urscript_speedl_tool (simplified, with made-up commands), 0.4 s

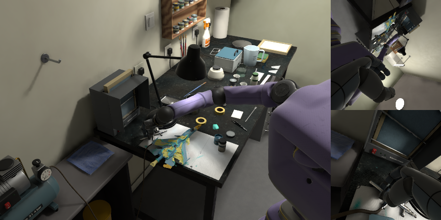R -102 874 1015, -12 99 -9, -52 1 85, 4, tips 17 31 105, 26 50 106, 7 50 106. L 210 596 331, 3 -86 52, -12 -52 -85, 31, tips 16 -17 105, 26 -63 107, 7 -63 107. Camera 891, -1 58 82, 100 2 0

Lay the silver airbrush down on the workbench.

right: speedl(in_tool([0.000, 0.000, 0.000, 0.00, 0.00, 0.00]), a=5)
right: rq_move(179)
right: set_thumb([-0.013, -0.117, 0.051])
right: set_index([0.000, 0.090, 0.038])
right: set_middle([0.000, 0.065, 0.017])
left: speedl(in_tool([0.000, 0.000, 0.000, 0.00, 0.00, 0.00]), a=5)
left: rq_move(159)
left: set_thumb([0.000, 0.000, 0.000])
left: set_index([0.000, 0.000, 0.000])
left: set_middle([0.000, 0.000, 0.000])
